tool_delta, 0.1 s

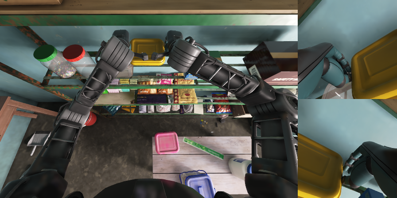R 86 360 399, -5 91 41, 11 -40 91, 13, tips 15 32 125, 21 60 126, 4 61 126, -12 61 122. L -105 357 397, -9 91 40, 11 41 -91, 1, tips 15 -42 121, 20 -59 124, 4 -58 124, -13 -61 122. Base. Head 0 69. Camera 1652, 0 93 36, 100 0 0

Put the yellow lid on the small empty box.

R553493503500503499499t503501500i501499499m500500500r500500500 L457496503499499501501t501502501i501502500m500499500r500500500 B500500500
